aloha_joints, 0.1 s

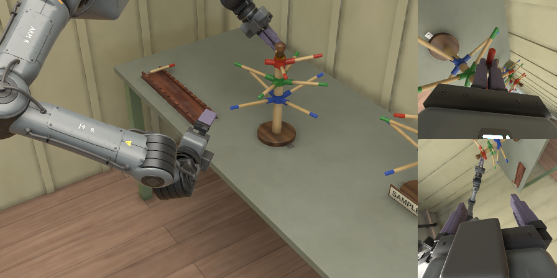R joints -35 73 6 105 -46 57 126, 308 -305 410, 11 98 -18, -33 -13 -93, 94. L joints 42 81 -92 117 4 -29 -3, 444 365 297, 69 -12 -71, 72 -1 69, 10. Torso joints 619. Base. Camera 493 -1317 1156, -13 79 -59, 99 14 -3
[0.735, 1.411, -1.598, 2.043, 0.068, -0.508, -0.045, 0.10, -0.611, 1.271, 0.108, 1.832, -0.796, 0.995, 2.200, 1.00, 0.619, 0.000, 0.000, 0.000]

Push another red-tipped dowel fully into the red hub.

[0.733, 1.365, -1.592, 2.047, 0.065, -0.515, -0.041, 0.00, -0.620, 1.277, 0.120, 1.828, -0.800, 1.002, 2.198, 1.00, 0.618, 0.000, 0.000, 0.000]
